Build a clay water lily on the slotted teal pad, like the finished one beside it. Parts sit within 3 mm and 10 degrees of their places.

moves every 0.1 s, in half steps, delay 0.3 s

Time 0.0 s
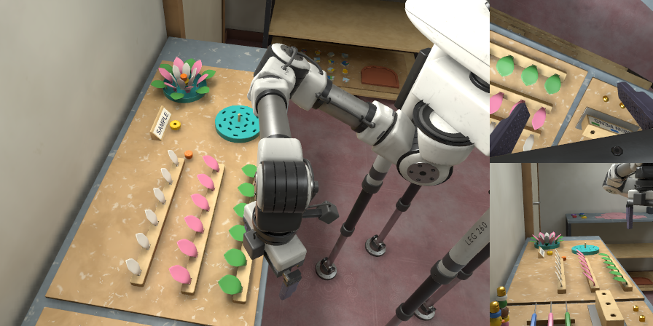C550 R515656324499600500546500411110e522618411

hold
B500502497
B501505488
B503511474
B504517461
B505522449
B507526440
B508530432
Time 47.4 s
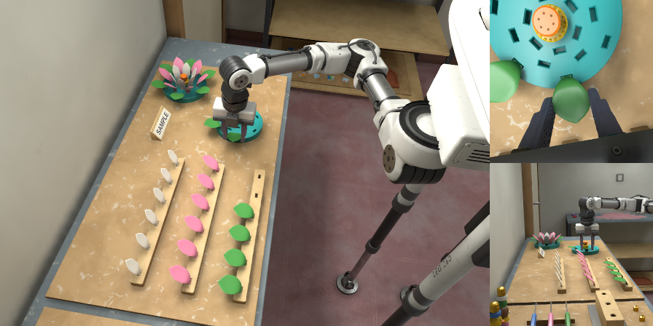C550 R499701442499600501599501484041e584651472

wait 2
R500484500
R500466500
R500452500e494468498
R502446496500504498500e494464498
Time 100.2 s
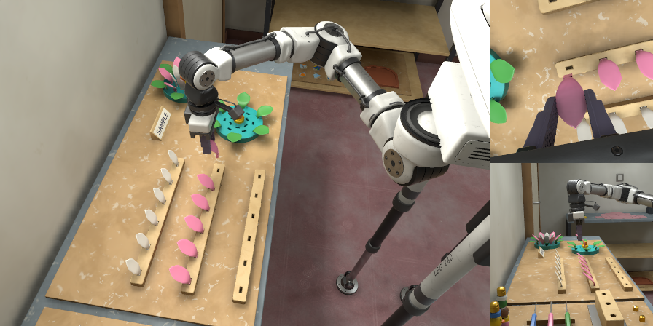C550 R483681416505600499484500401033e556635463

R503492596502500502500e540498515
R503496598502500504500e542502515
R503500598502500504500e538506513
R501502600500500504500e534506512
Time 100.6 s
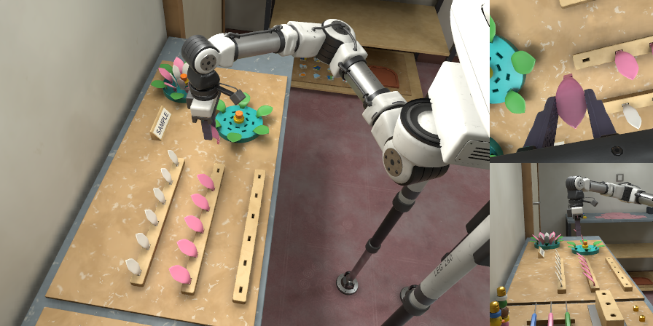C550 R484677427504600499484500401033e562634465

R503506600500500504500e528506510
R503510596502500504500
R503520584
R503532566
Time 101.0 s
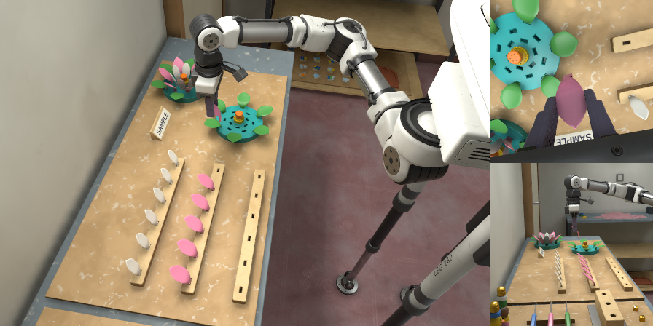C550 R484677447502600500484500401033e569635468

R507544538
R510548512e516520506
R510548498500500502500
R508542498
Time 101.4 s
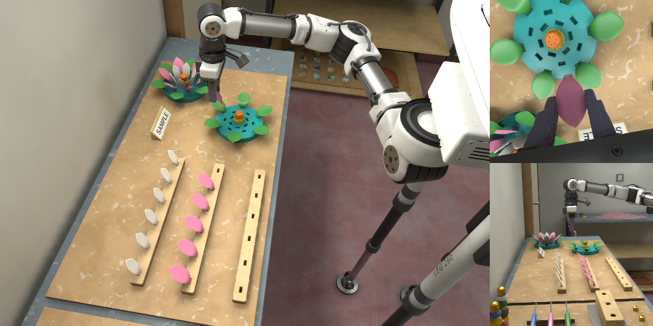C550 R485681465500600500484500401033e573638469

R504532500
R502520498
R500508500
hold
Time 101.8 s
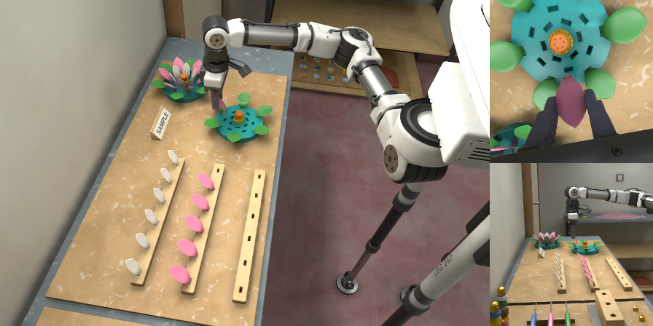C550 R487691466499600501484500401033e576643470

hold
hold
R500502498
R500506498
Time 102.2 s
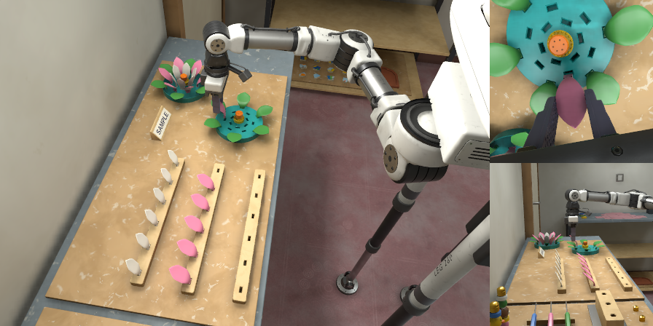C550 R487693466499600501484500401033e577644471

R500510498500500498500
R498510500
R500512500
R500512500
R502512500
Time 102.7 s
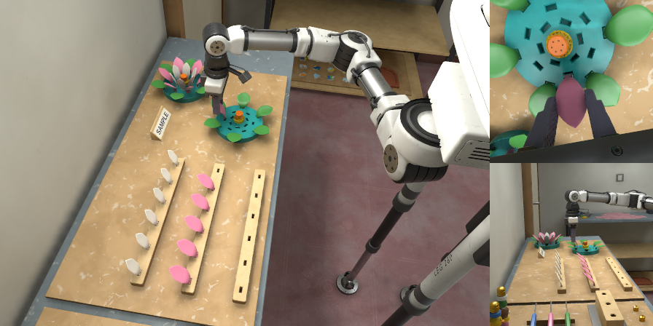C550 R487695466500600501484501401033e576645471

R500512500
R500512500
R500510500
hold
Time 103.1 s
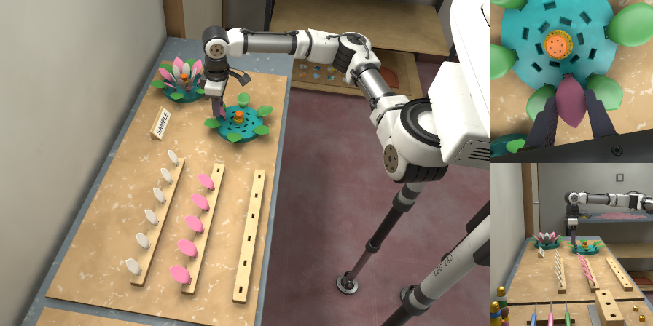C550 R487697466500600501484501401033e576646471

hold
R500500500
hold
hold
